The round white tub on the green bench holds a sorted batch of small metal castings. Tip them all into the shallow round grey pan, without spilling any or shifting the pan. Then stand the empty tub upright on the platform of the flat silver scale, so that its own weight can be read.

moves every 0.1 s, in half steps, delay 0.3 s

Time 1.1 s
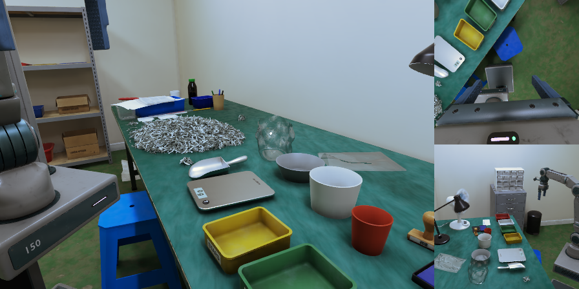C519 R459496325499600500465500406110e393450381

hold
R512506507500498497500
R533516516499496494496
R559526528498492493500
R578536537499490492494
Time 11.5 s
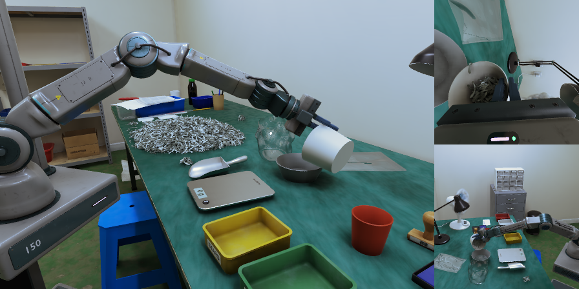C519 R583555435589545489545411503009e448499439

R486492532482476481500
R485492529483478479500
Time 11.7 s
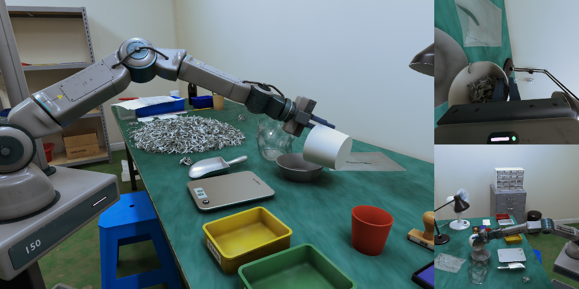C519 R583555439592538495539409514009e445505448

R485494523485480481500
R484494521487480480500
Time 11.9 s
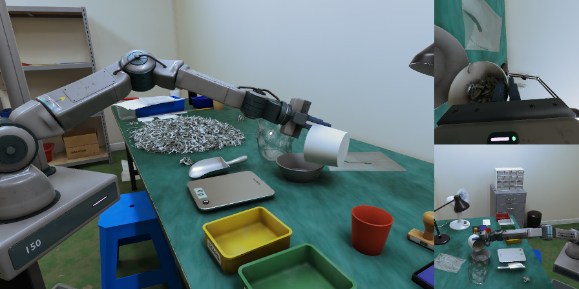C519 R581554442595532501531408523009e442512457

R482496517489482481500
R482498517489484481500
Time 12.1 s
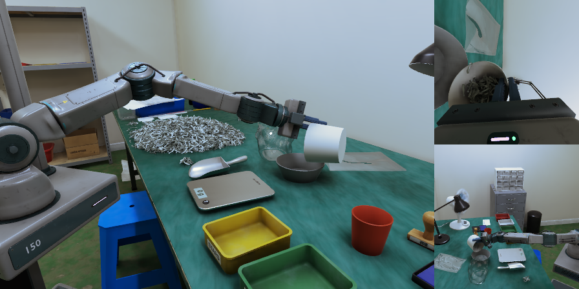C519 R579554445596526507522407530009e439520462

R482498514487486480500
R480498513489488479500
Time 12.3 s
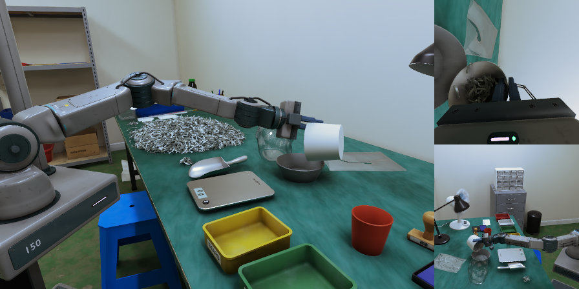C519 R578553447597520514514407535009e438527466

R479500511490488480500
R477498513490488480500
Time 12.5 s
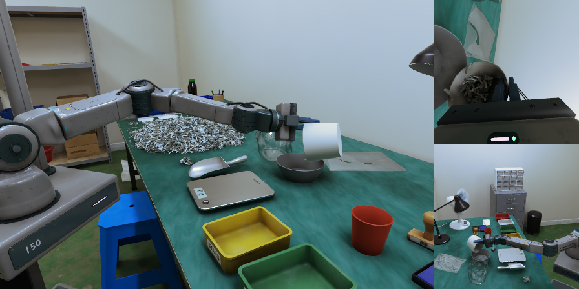C519 R576553449597514518505408539009e436533468

R477496510490490477500
R476498512490492477500
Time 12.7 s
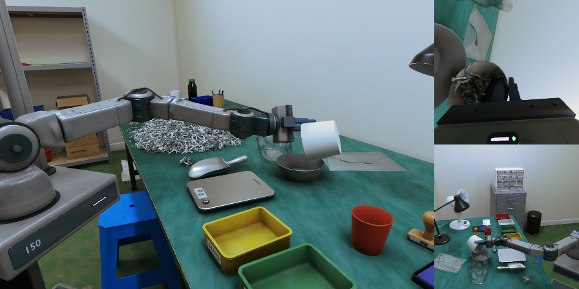C519 R574553451597507522497410542009e435540470

R474500511491494478500
R475500506493496477500
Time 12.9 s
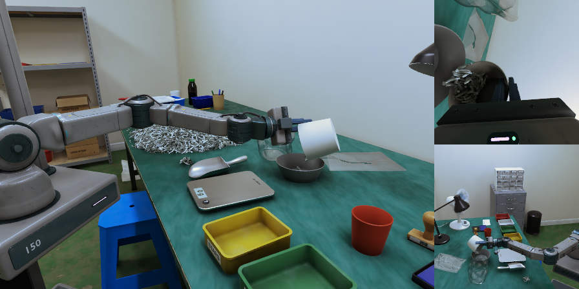C519 R571553452597500526488412546009e433546471

R480502507493496480500
R484504505493498482500
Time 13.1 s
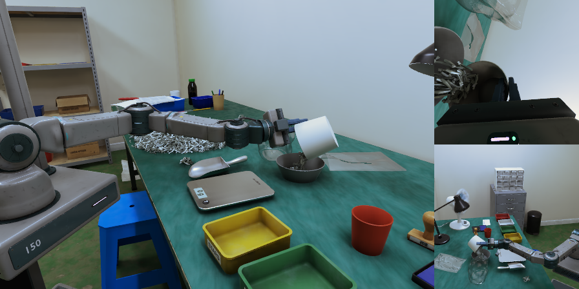C519 R568553453596493528480415548009e432552472

R489502501
hold
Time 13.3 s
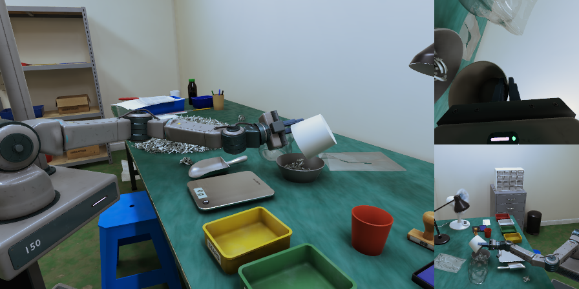C519 R566553454594487530472418550008e430558472

hold
hold
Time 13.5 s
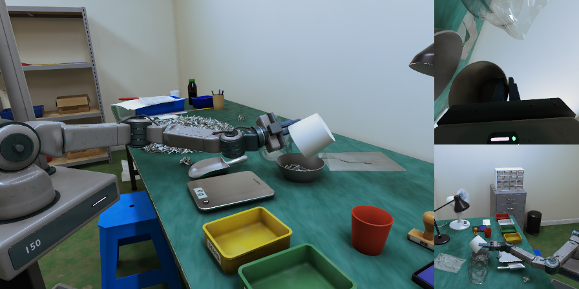C519 R565553454594483531469420551008e429562472

R498494499502500507500
R495488496505498514500
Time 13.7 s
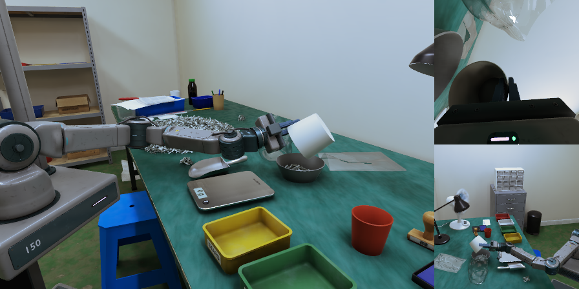C519 R565553454594483531469420551008e429562472

R490480493507498523500
R489478489510498533500
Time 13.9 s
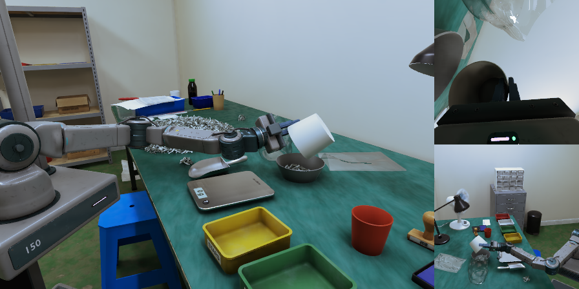C519 R565553454594484530470419551008e429560472

R484476488512496537500
R481480485512496537500e498398499
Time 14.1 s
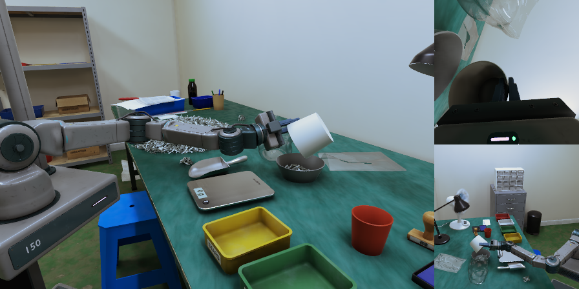C519 R564551454595491531476416548008e429554473

R479482484511496539500e499402492
R478482486511496539500
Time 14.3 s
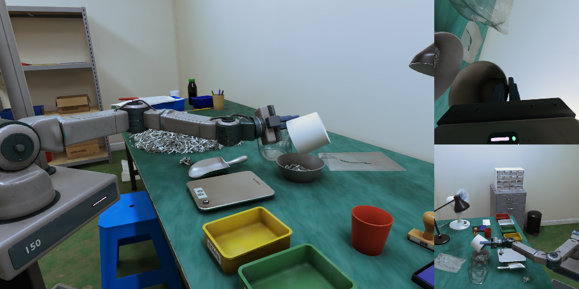C519 R562549453595502532487411544008e429542474

R478484483511496539500
R478486483511496539500
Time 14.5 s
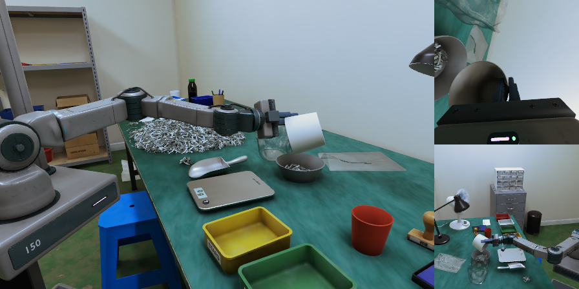C519 R560547451593514534499408540008e428532474

R478488483510496540500
R475490483510496540500e507430465
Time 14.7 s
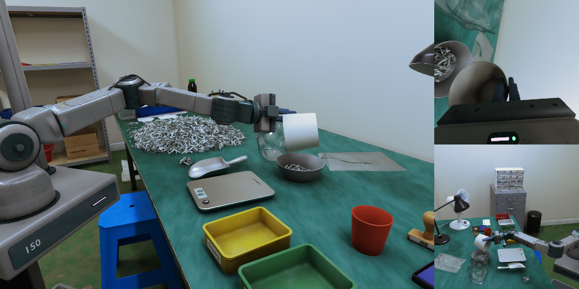C519 R558545449590525536511407536008e428521471

R475492483508496539500e510444464
R475496483508496539500e514454465
